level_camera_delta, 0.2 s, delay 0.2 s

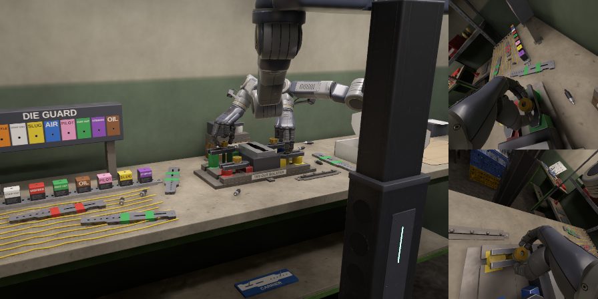R 249 415 1522, 0 100 0, -10 0 -99, 39, tips 15 20 124, 24 74 126, 7 73 125, -10 40 66, -22 39 60. L 3 394 1510, 0 100 0, 83 0 56, 38, tips 15 -20 124, 23 -73 125, 6 -73 125, -10 -40 66, -21 -39 59. Base. Camera 518, 0 27 96, 100 -1 0

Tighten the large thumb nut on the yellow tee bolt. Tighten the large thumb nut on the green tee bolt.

R499500500501499500489t500504500i500493500m500494500r500500500l500500500 L500501500500499500488t500494500i500506500m500506500r500500499l500500499 B500500500
